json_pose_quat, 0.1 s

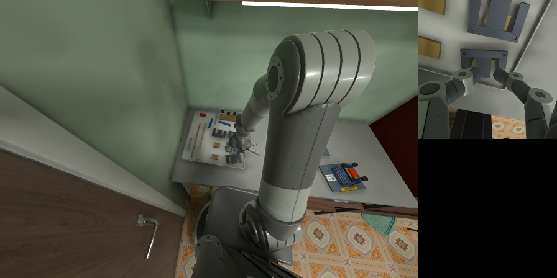R 411 104 90, 0 0 -100, 33 -94 0, 17, tips 0 -21 175, 30 123 159, 0 19 178, -30 125 157. Base. Camera 7 173 835, 52 13 -85, 24 -97 0
{"arm": {"position": [0.411, 0.104, 0.090], "rotation": [0.001, 0.986, 0.168, -0.002], "gripper": 0.017, "thumb": [0.000, -0.021, 0.175], "index": [0.030, 0.123, 0.159], "middle": [0.000, 0.019, 0.178], "ring": [-0.030, 0.125, 0.157]}, "base": [0.000, 0.000, 0.000]}

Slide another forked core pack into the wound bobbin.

{"arm": {"position": [0.409, 0.104, 0.077], "index": [0.030, 0.125, 0.157], "middle": [0.000, 0.020, 0.178]}}
